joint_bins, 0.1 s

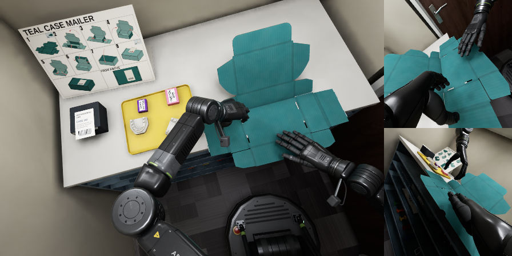R joints -6 18 -29 119 19 -47 -7, 359 -29 851, 26 22 -94, 72 61 34, 29, tips 55 104 74, 27 143 97, 5 153 102, -18 145 97, -40 121 88. L joints 74 48 -88 86 104 -52 -44, 496 184 941, -1 3 -100, -30 95 3, 70, tips 15 -4 124, 21 -89 125, 4 -89 125, -13 -90 122, -28 -92 108. Torso joints 378. Base. Camera 235 286 1704, 33 5 -94, -13 -99 -10

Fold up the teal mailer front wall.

128 128 128 128 128 128 128 76 128 128 128 128 128 128 128 128 128 128 128 128 128 128 128 128 128 128 128 128 128 128 186 128 128 128 128 128 128 128 128 128 128 128 128 128 128 128 128 128 128 128
